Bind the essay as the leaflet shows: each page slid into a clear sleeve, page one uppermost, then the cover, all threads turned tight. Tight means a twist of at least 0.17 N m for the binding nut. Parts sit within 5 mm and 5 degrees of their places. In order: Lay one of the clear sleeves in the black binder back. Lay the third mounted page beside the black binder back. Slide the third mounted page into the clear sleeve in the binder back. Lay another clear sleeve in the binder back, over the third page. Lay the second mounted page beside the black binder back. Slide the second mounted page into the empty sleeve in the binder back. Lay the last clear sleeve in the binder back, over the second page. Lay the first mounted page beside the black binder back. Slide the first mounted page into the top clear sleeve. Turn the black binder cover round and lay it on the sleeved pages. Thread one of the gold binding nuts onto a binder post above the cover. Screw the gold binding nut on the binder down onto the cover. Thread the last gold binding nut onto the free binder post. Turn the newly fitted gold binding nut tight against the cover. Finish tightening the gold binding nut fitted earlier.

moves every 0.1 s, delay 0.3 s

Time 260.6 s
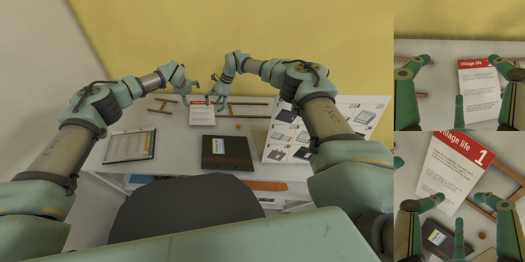C551 R527614393476597499597524499064t500460646i535520647m465520646e574544331 L489605407516579559586460531119t500568647i559466647m442466647e436552317 E492551

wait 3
R498498497 L498498498
hold
hold
L498498498
hold
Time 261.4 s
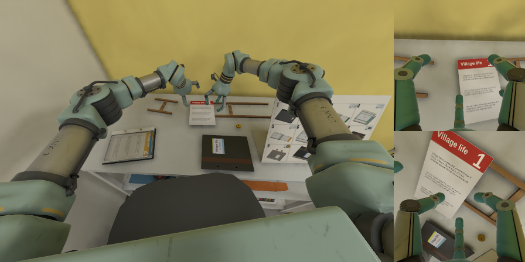C551 R527614394476597500597524499064t500460646i534520647m465520646e573544331 L489605408516579559586460531119t500568647i559466647m442466647e436552317 E492551

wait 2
R499509498 L499510497501500500500
R499520498 L498521497
R498529498 L498531497
R498530498 L498533498
R499527498 L499529498
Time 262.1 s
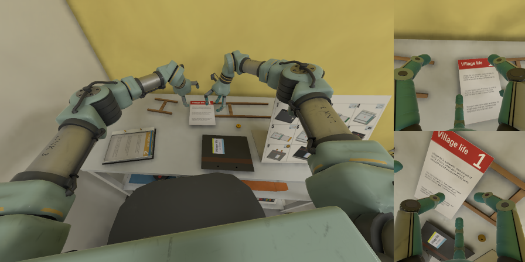C551 R527615394476597500597524499064t500460646i534520647m465520646e573544331 L489606408516579559586460530119t500568647i559466647m442466647e436552317 E492551

R500522498 L499524498
R500514498 L499514497
L500506498
R497501497 L502501498
R495498498 L503499498
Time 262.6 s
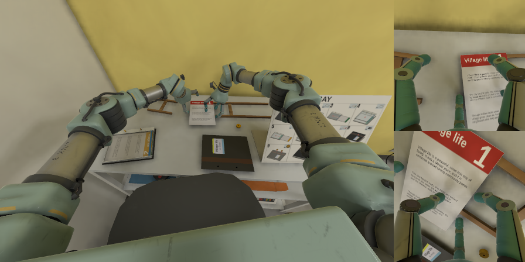C551 R527627394476597500597524499064t500460646i534520647m465520646e571552331 L488618407516579559586460530119t500568647i559466647m442466647e437560316 E492551

R494498498 L504499497
R495498498 L504498498
Lm499500500
hold
hold
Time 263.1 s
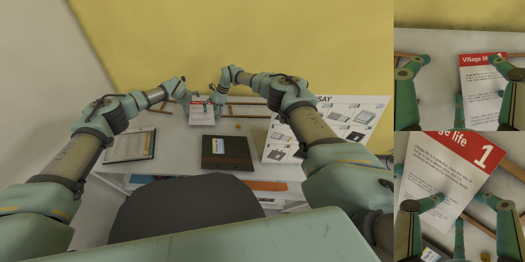C551 R525628394476597500597524499064t500460646i534520647m465520646e569553331 L489620407516579559586460530119t500568647i559466647m442466647e438561316 E492551

R499493497m501499500 L500493497
R499487497i500498499m501498500 L500487497m498502500
R499476497500501500500 L499476497500501499500m498503500
R497469494500502500500 L499469497500502499500
R492470484500508500500 L497470494499508499500m498504500
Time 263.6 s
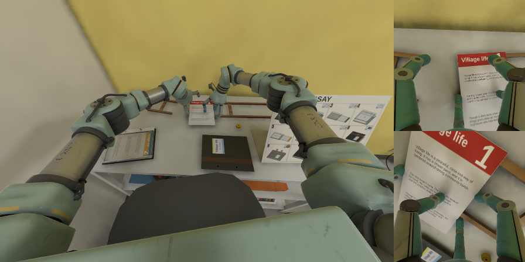C551 R525628394476597500597524499065t500460646i534521647m465521646e569553331 L490619407516579559586460530120t500568647i559466647m442464647e438561316 E492551

R487476472500514500500m500497500 L496477491498514500500
R482485462500520500500i500498500 L495486488497520500500
R479492457500523501500e525487493 L495493486497522500500m498504500
R477496456500524501500i501498501 L495497484497523500500
R476498455500524501500i500497501 L496499483497524500500m497505500
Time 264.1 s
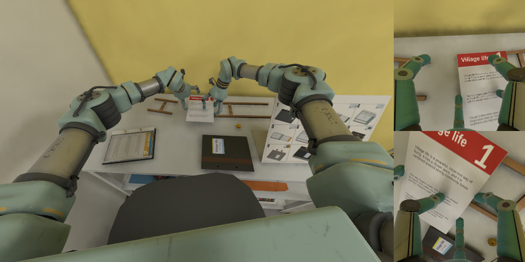C551 R523618389477597503597523489064t500460646i535521646m465521647e575546331 L489610406522580556589460522120t500568647i559466647m442465647e434555316 E492551

R475499456500524500500m501496500 L497500482497524500500
R475499457500525500500 L499500481497524501500
R474499458500525500500 L500500479497524501500m498505499
R473498459500525501500 L500500478497524501500
R472498459500524501500 L501500477497523501500m497506499
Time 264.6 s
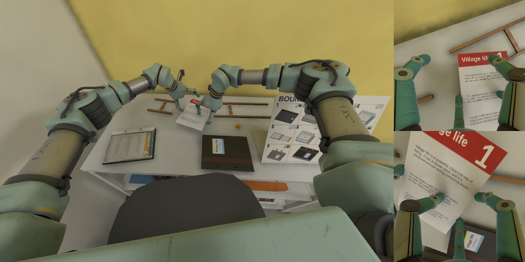C551 R514617372479597511588524458064t500460646i535521647m465520647e583541328 L488609400538582543592462493120t500568647i559466647m441465647e427555315 E492551

R472498460500524501500i500497499 L502501476497523502500
R471498461500524500500 L502501474497523502500m497505500
R470499462501524500500 L503501472497524503500
R470499463501525500500 L503501471497524503500
R469499464501525500500m500497500 L503500469497524503500
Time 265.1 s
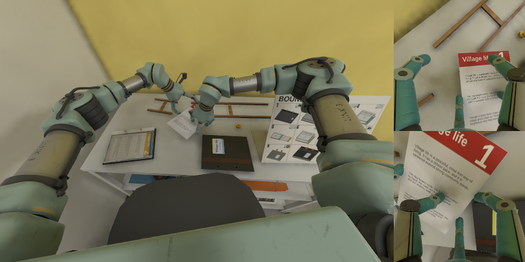C551 R504617356483597517569524431064t500460646i535520647m466520647e580540329 L489610391547584526586464463120t500568647i559466647m441466646e425555315 E492551

R469498465500525500500 L503500468497524503500
R469499466500524500500i499498500 L503500467497523503500m498504501
R470499468500524500500 L503501466497522503500
R472499470501522500500m500496499 L503501467498521503500
R476499475501519500500 L502501471498518503500
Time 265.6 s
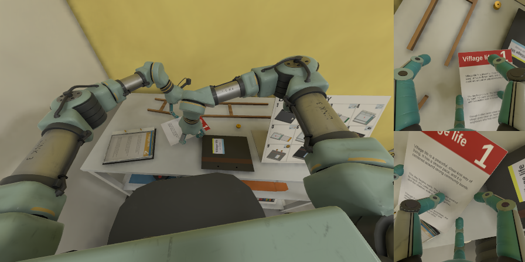C551 R492617342490597522541524412064t500460646i535520646m465520647e567540332 L490610380549587507570466437120t500568647i559466647m441466646e425554315 E492551

R481499481501515500500 L501500476498514502500
R489499489 L501500484
L500499491499503501500
hold
Rm501497500
